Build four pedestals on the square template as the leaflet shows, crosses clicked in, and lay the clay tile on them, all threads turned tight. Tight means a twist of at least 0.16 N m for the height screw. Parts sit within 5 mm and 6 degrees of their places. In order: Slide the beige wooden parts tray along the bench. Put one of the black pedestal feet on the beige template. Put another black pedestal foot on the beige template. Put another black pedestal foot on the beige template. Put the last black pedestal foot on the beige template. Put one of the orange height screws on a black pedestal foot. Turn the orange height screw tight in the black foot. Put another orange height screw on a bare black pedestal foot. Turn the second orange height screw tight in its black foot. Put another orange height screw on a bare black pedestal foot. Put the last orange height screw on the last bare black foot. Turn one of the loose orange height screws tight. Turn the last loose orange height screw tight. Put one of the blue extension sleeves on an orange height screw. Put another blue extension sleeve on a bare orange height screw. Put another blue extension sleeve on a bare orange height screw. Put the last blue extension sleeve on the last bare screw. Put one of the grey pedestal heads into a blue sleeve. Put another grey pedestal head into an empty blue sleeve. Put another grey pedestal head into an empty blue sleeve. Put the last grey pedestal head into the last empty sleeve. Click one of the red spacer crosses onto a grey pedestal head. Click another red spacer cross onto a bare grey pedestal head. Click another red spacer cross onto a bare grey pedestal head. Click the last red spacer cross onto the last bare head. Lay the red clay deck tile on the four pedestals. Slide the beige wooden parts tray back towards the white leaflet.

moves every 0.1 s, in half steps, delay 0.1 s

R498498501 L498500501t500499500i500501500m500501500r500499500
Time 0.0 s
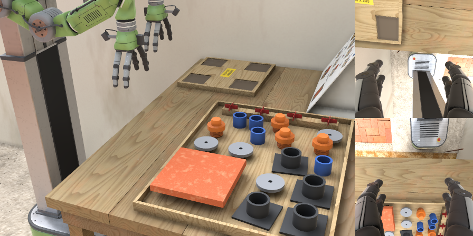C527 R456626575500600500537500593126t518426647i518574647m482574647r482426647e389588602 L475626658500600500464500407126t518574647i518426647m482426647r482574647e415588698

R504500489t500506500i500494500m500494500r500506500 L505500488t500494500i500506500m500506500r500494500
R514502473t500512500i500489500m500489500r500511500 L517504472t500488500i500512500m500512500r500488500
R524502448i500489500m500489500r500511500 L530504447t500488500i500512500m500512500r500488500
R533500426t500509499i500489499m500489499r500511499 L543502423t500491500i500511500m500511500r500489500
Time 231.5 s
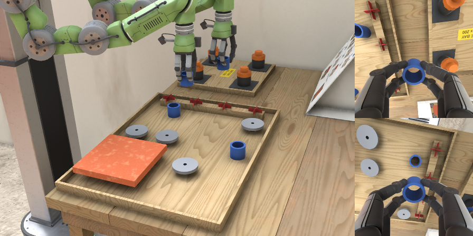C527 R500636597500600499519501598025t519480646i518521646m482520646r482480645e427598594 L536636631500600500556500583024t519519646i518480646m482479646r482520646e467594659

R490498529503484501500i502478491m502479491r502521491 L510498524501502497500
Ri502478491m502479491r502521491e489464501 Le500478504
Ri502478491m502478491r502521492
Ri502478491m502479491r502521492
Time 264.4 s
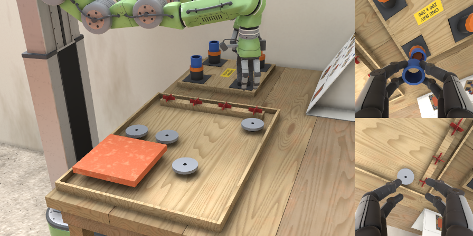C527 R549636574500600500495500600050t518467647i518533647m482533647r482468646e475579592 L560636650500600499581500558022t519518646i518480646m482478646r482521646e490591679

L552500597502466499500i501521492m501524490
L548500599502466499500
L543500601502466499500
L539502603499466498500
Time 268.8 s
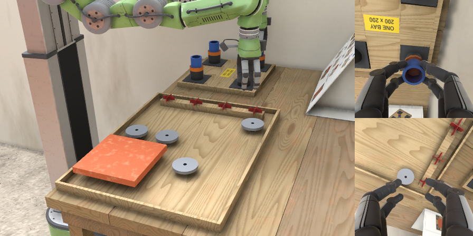C527 R549636574500600500495500600050t518467647i518533647m482533647r482468646e475579592 L580650700500600500537500593026t519520646i518479646m482476646r482523646e503595701

Lt500502500i500498500m500498500r500502500
L499496498t499510500i500491500m500491500r500509500
L499492498t499514500i500488500m500488500r500512500
L499478498t499510500i500491500m500491500r500509500
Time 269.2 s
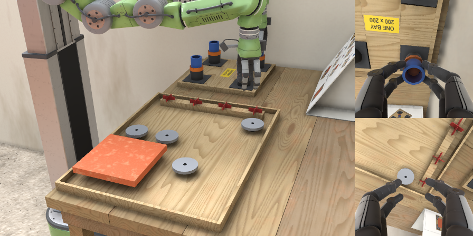C527 R550636574500600500495500600050t518467647i518533647m482533647r482468646e475579592 L580650700500600500537500593036t519526646i518474646m482472646r482527647e503595701

L497464499t500504500i500496500m500498500r500503500
L497454499
R497502495t500497500i500503500m500503500r500497500 L496456497t500499500
R489502477500504500500t500492500i500509500m500509500r500491500 L496472491
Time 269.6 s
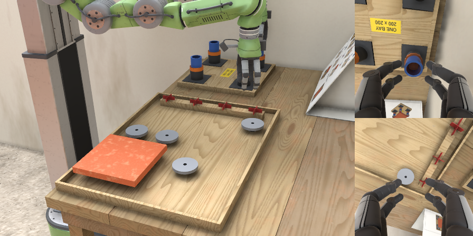C527 R549636574500600500495500600050t518467647i518533647m482533647r482468646e475579592 L580642700501600500537500593050t519533646i518467646m482467646r482533647e503592701

R478502455500508500500t500486500i500514500m500514500r500486500 L492490484500502500500
R465502428500512500500 L487500478500504500500
R452500407500516500500r500492500 L482502473500506500500
R442500395500520500500 L480502468500506500500
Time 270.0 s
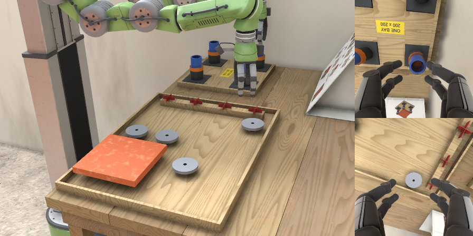C527 R544636564500600500502500600075t518454647i518545647m482545647r482455646e472581588 L578640697501600500539500592049t518533646i518467646m482467646r482533647e502591700

R434500392500520500500 L479500466500506500500
R430502394500520500500 L480500468500506500500
R426502398500520500500 L480502468500508500500
R421502403500522500500 L480502468501508502500
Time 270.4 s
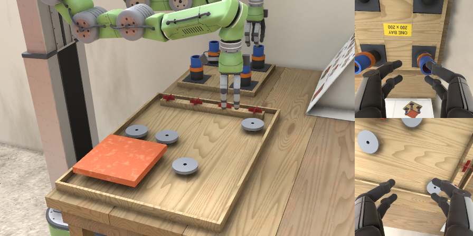C527 R531636542501600500516500599078t518453647i518546647m482546647r482453646e464584578 L574640691501600500543500590049t518532646i518467646m482467646r482533647e499594697

R418504406501522502500 L478502469501506502500
R416504410501520502500 L479502470500506500500
R414506415498520501500 L479502470500506500500
R414520424498520501500 L479500470500506500500
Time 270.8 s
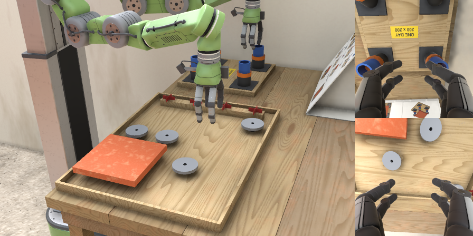C527 R513636523501600500531499595078t518453647i518546647m482546647r482453646e454587569 L570640685501600500548500588049t518532646i518467646m482467646r482533647e495595694

R417538431501518502500 L481500474500506500500
R433562446501514502500 L485502478
R453578463500510500500 L489504483499504503500
R475572481498506501500e483528502 Le494488501
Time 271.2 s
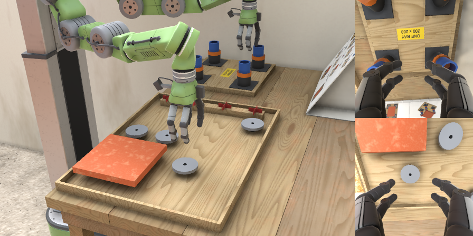C527 R498645510500600500542499591078t518453647i518546647m482546647r482453646e445593564 L566639680501600500550500586049t518532646i518467646m482467646r482533647e492597692

R492552493
R501528497
R502512499
R501504497
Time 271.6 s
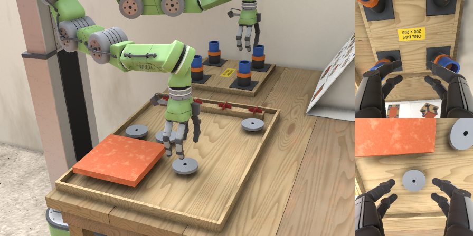C527 R496653509500600500544500590078t518453647i518546647m482546647r482453646e443597564 L565640679500600500551500586049t518532646i518467646m482467646r482533647e492596692

L498500496
hold
hold
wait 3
R499502498 L504504498
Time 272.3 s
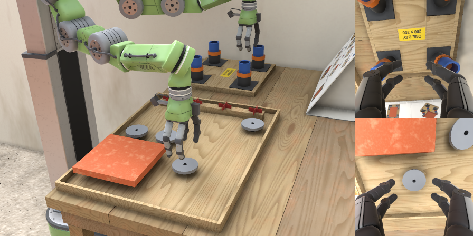C527 R495653509500600499544500590078t518453647i518546647m482546647r482453646e443598564 L565640679500600500551500586049t518532646i518467646m482467646r482533647e492596692

hold
R499504498
hold
hold
R504516498
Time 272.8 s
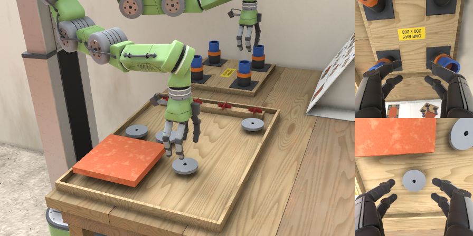C527 R495653509500600499544500590078t518453647i518546647m482546647r482453646e443598564 L566640679500600500551500586049t518532646i518467646m482467646r482533647e492596692

R508532498
R505544497
R503548496500498500500
R501550497
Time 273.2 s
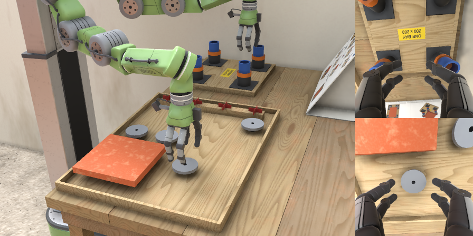C527 R496658509500600500544500590078t518453647i518546647m482546647r482453646e443600564 L566640679500600500551500586049t518532646i518467646m482467646r482533647e492596692

R501546497t500503500i500497500m500497500r500503500
R500538500t500506500i500495500m500495500r500505500
R500528500r500505500
R501518497t500505500i500495500m500495500r500505500
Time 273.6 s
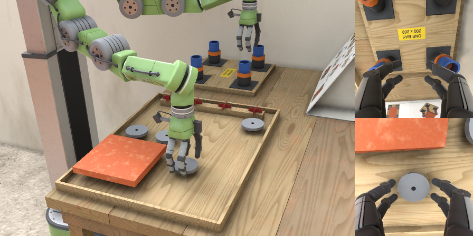C527 R496667509500600500543500590073t518456647i518545647m482545647r482455646e443603564 L566640679500600500551500586049t518532646i518467646m482467646r482533647e492596692

R501508497t500505500i500495500m500495500r500505500
Rt500505500i500495500m500495500r500505500
Rt500505500i500495500m500495500r500505500
Rt500499500i500499500m500499500r500505500
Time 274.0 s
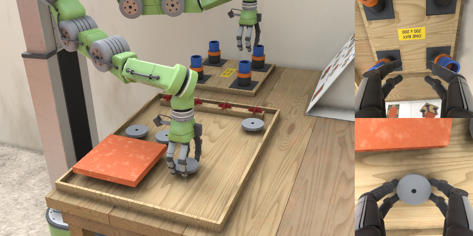C527 R496669509500600500543500590062t518462647i518539647m482539647r482461646e443604564 L566640679500600500551500586049t518532646i518467646m482467646r482533647e492596692

Rt500506499i500491499m500491499r500509499
R499500498t500513498i500481497m500481497r500518497 L499498498
R499482498t500519496i500472494m500472494r500526494 L499486498
R499456498r500526494 L499472498
R501426497i500475494m500475494 L501478497
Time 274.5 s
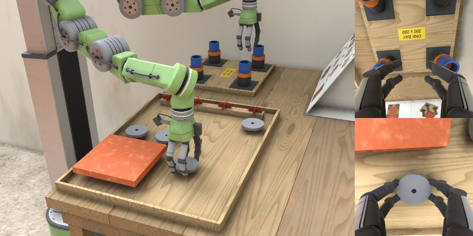C527 R496668509500600500543500590057t519464647i518537647m482537647r482463646e443603564 L566639679500600500551500586049t518532646i518467646m482467646r482533647e492595692

R503406501 L499492498
R519396511500496500500 L496502495
R537398526503492501500 L491502491500502500500
R558414545503486501500 L487502486
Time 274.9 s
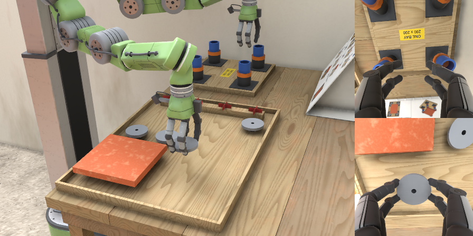C527 R498649510501600499542501591057t519464646i518536647m482536647r482463646e444596565 L565635679500600500551500586049t518532646i518467646m482467646r482533647e492593692

R573438562501482502500 L483502484500504500500
R582470576500480500500 L480502481500504500500
R585490583500480500500 L477502480500506500500
R582502589502478499500 L475502481
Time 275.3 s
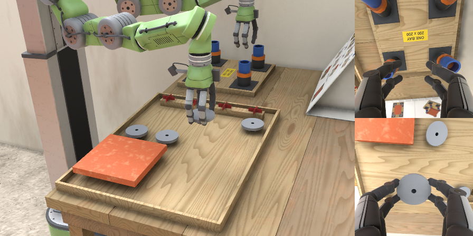C527 R512635522500600499531501595057t519464646i518536647m482536647r482463646e452587569 L562635676500600499553500584049t518532646i518467646m482467646r482533647e489594691

R579502593502478499500 L475502481500504500500
R574504597500478500500 L476502483500506500500
R570504602500478500500 L476502483
R565502606502478499500 L476502483501504502500
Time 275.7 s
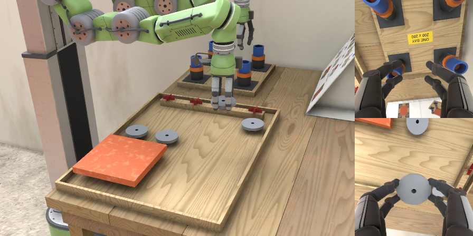C527 R528635542500600500516500599057t519464646i518536647m482536647r482463646e462586577 L557635673501600499557500582049t518532646i518467646m482467646r482533647e485596690

R562502608501478497500 L476502483501504502500
R555502611501478497500 L476502483500506500500
R550502616500478500500 L474502484500506500500
R546500618500478500500 L474502484500504500500
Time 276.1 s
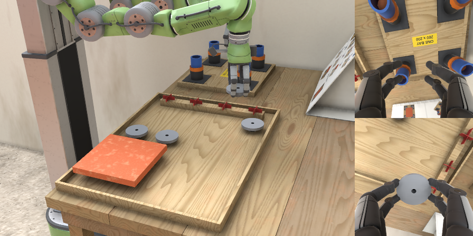C527 R541635565500600500500500600057t519464646i518536647m482536647r482463646e469585588 L552636669501600500559500580049t518532646i518467646m482467646r482533647e481597689

R540502618502478499500 L477500485500504500500
R532502616502480499500 L477502485500504500500
R526502608501480497500 L478502486501504502500
R519502589501484497500 L481502489501504502500
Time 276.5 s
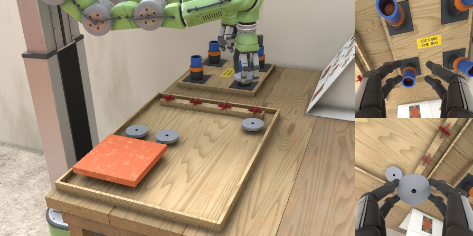C527 R550635590499600500484500599057t519464646i518536647m482536647r482463646e475582600 L547636667501600499562500579049t518532646i518467646m482467646r482533647e477598689

R511500564502488499500 L487500491
R505500533 L492502493500502500500
hold
hold
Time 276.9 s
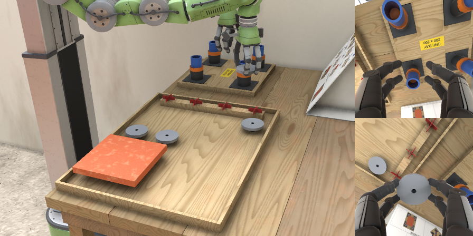C527 R553635604500600500476500597057t519464646i518536647m482536647r482463646e477581607 L544636665500600500564500577049t518532646i518467646m482467646r482533647e475598688

hold
hold
hold
R496500497
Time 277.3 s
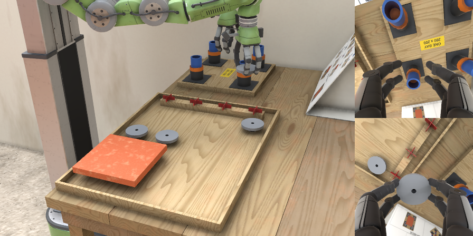C527 R553635604500600500476500597057t519464646i518536647m482536647r482463646e477581607 L544636665500600500564500577049t518532646i518467646m482467646r482533647e475598688

hold
hold
hold
B499501505
B497503518
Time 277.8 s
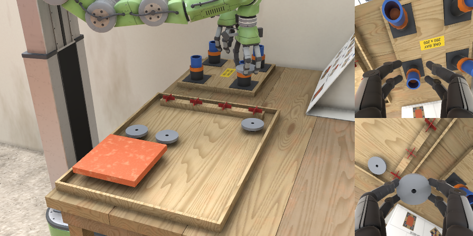C527 R553635604500600500476500597057t519464646i518536647m482536647r482463646e476582607 L544636665500600500564500577049t518532646i518467646m482467646r482533647e475598688

B494506537
L499500503 B491508553
B490509563
B490508563
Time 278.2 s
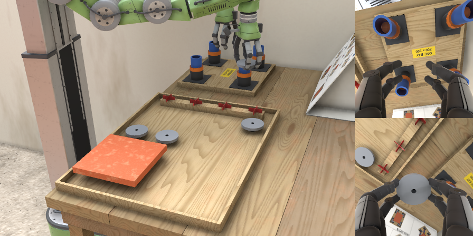C527 R556635622500600500467500594057t519464646i518536647m482536647r482463646e480582617 L542636681500600500557500582049t518532646i518467646m482467646r482533647e471598698

R504504489500500500500 B491507556
B492505541
B495502522
hold
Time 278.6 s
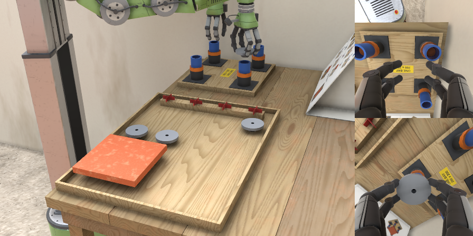C527 R558635652500600500452500588057t519464646i518536647m482536647r482463646e484582634 L535636709500600500543500590049t518532646i518467646m482467646r482533647e462598713

hold
hold
hold
hold
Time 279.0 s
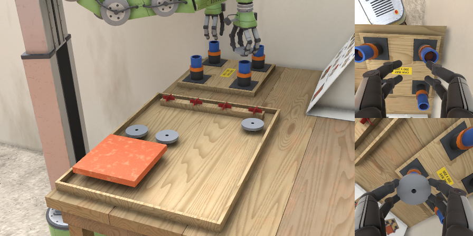C527 R558635653500600500452500587057t519464646i518536647m482536647r482463646e483582635 L533635710501600500542500591049t518532646i518467646m482467646r482533647e461598714

hold
hold
R503518496
R503532496i501475494m501475494r501525494
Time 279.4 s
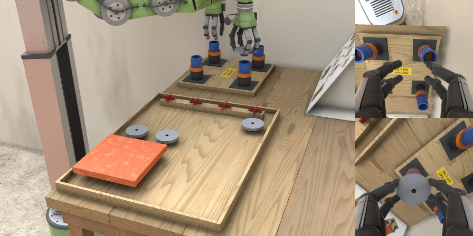C527 R558635654500600500451500587057t519464646i518536647m482536647r482463646e483582636 L533636710500600500542500591049t518532646i518467646m482467646r482533647e461598714

R504528498i501475494m501475494r501525494
Ri501475494m501475494r501525494
Ri501475494m501475494r501525494
Ri501475494m501475494r501525494
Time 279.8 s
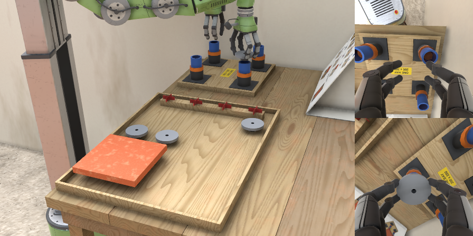C527 R558639653500600500452500587057t519464646i518536647m482536647r482463646e484584636 L533636710500600500542500591049t518532646i518467646m482467646r482533647e461598714

Ri501475494m501475494r501525494
Ri501475494m501475494r501525494
R501502497i501475494m501475494r501525494
Ri501475494m501475494r501525494
Ri501475494m501475494r501525494
Ri501475494m501475494r501525494
R501504497i501475494m501475494r501525494
R501512497i502475494m502475494r502525494
R503520496i502475494m502475494r502525494
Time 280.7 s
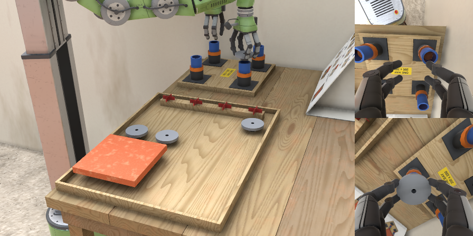C527 R558639653500600500452500587057t519464646i518536647m482536647r482463646e483584636 L533636710501600500542500591049t518532646i518467646m482467646r482533647e461598714

R503522496i502475494m502475494r502525494
R503520496i502475494m502475494r502525494
R501518497i502475494m502475494r502525494
R501518497i502475494m502475494r502525494
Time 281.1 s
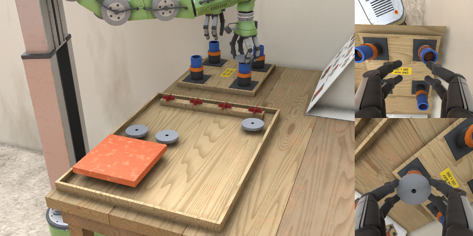C527 R558643653500600500452500587057t519464646i518536647m482536647r482463646e483586636 L533636710501600500542500591049t518532646i518467646m482467646r482533647e461598714

R501516497i502475494m502475494r502525494
R501514497i502475494m502475494r502525494
Ri502475494m502475494r502525494
Ri502475494m502475494r502525494
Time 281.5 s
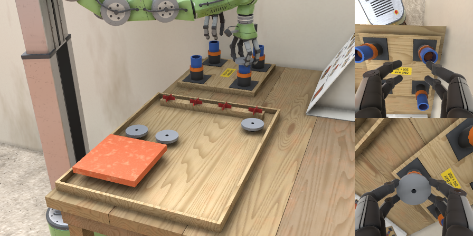C527 R558646653500600500452500587057t519464646i518536647m482536647r482463646e483587635 L533636710501600500542500591049t518532646i518467646m482467646r482533647e461598714

Ri502475494m502475494r502525494
Ri502475494m502475494r502525494
Rt499517496i502475494m502475494r502525494
Ri502475494m502475494r502525494
Ri502475494m502475494r502525494
Ri502475494m502475494r502525494
Ri502475494m502475494r502525494
Ri502475494m502475494r502525494
Rt499513498i501481496m501481496r501519496
Rt500504499i501493499m501493499r501507499
R502502499t500499500i500501500m500501500r500499500
Rt500499500i500501500m500501500r500499500
Rt500499500i500502500m500502500r500499500
Rt500498500i500502500m500502500r500498500
Rt500494500i500505500m500505500r500495500
R501498497t500490500i500509500m500509500r500490500
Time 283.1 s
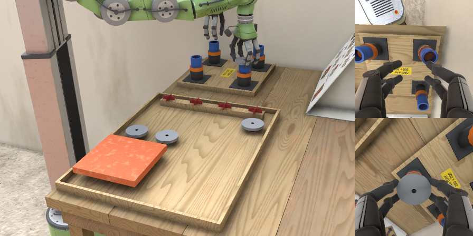C527 R558646653500600500452500587062t519461646i518539647m482539647r482461646e483587636 L533636710501600500542500591049t518532646i518467646m482467646r482533647e461598714

R501494497t500493500i500507500m500507500r500493500
R501482497r500496500 L502508499
R497472499m500501500 L502514499t500503500i500497500m500497500r500503500
R482464504500498500500 L501512497t500509500i500491500m500492500r500509500
